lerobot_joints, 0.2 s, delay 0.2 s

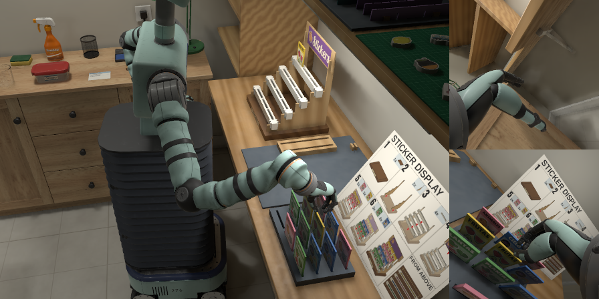R joints 15 57 31 93 97 -103 15, 458 -542 997, 7 2 -100, 99 15 7, 9, tips 13 28 104, 18 51 105, 3 50 105. L joints -45 51 -49 112 -57 -99 169, 65 375 730, 47 33 -82, -67 -47 -57, 81, tips 13 10 103, 18 -89 104, 3 -90 105. Torso joints 252. Base. Camera 170 -1352 1844, 3 79 -62, 100 -5 -1
{"right_j1.pos": 15.5, "right_j2.pos": 56.6, "right_j3.pos": 30.7, "right_j4.pos": 92.5, "right_j5.pos": 97.3, "right_j6.pos": -103.3, "right_j7.pos": 15.4, "right_grip.pos": 12, "right_thumb_x.pos": 12.9, "right_thumb_y.pos": 28.5, "right_thumb_z.pos": 104.2, "right_index_x.pos": 17.7, "right_index_y.pos": 50.8, "right_index_z.pos": 105.2, "right_middle_x.pos": 3.1, "right_middle_y.pos": 50.1, "right_middle_z.pos": 105.5, "left_j1.pos": -45.1, "left_j2.pos": 50.9, "left_j3.pos": -48.6, "left_j4.pos": 111.6, "left_j5.pos": -56.7, "left_j6.pos": -99.3, "left_j7.pos": 168.8, "left_grip.pos": 100, "left_thumb_x.pos": 12.7, "left_thumb_y.pos": 10.4, "left_thumb_z.pos": 103.3, "left_index_x.pos": 17.8, "left_index_y.pos": -89.1, "left_index_z.pos": 104.3, "left_middle_x.pos": 3.4, "left_middle_y.pos": -89.5, "left_middle_z.pos": 105.2, "t1.pos": 252.2, "forward.pos": 0.0, "left.pos": 0.0, "turn_left.pos": 0.0}

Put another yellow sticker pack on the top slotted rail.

{"right_j1.pos": 14.8, "right_j2.pos": 55.0, "right_j3.pos": 30.7, "right_j4.pos": 91.9, "right_j5.pos": 95.0, "right_j6.pos": -101.7, "right_j7.pos": 13.0, "right_grip.pos": 11, "right_thumb_x.pos": 12.5, "right_thumb_y.pos": 28.9, "right_thumb_z.pos": 104.1, "right_index_x.pos": 17.8, "right_index_y.pos": 51.1, "right_index_z.pos": 105.1, "right_middle_x.pos": 3.1, "right_middle_y.pos": 50.8, "right_middle_z.pos": 105.5, "left_j1.pos": -45.1, "left_j2.pos": 50.9, "left_j3.pos": -48.6, "left_j4.pos": 111.6, "left_j5.pos": -56.7, "left_j6.pos": -99.4, "left_j7.pos": 168.7, "left_grip.pos": 100, "left_thumb_x.pos": 12.7, "left_thumb_y.pos": 10.3, "left_thumb_z.pos": 103.3, "left_index_x.pos": 17.8, "left_index_y.pos": -89.0, "left_index_z.pos": 104.3, "left_middle_x.pos": 3.4, "left_middle_y.pos": -89.5, "left_middle_z.pos": 105.2, "t1.pos": 252.2, "forward.pos": 0.0, "left.pos": 0.0, "turn_left.pos": 0.0}
